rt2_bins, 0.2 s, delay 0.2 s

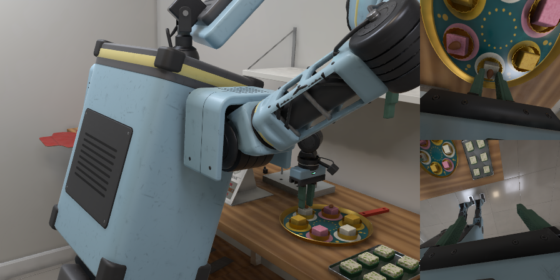R 290 -320 441, 0 0 -100, 0 -100 0, 110. L 554 47 48, 0 0 -100, -100 1 0, 24. Base. Camera -470 -876 603, 56 79 -25, 82 -57 2

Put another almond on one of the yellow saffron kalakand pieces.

0 128 128 128 128 128 128 0 112 145 159 128 128 114 200 128 128 128
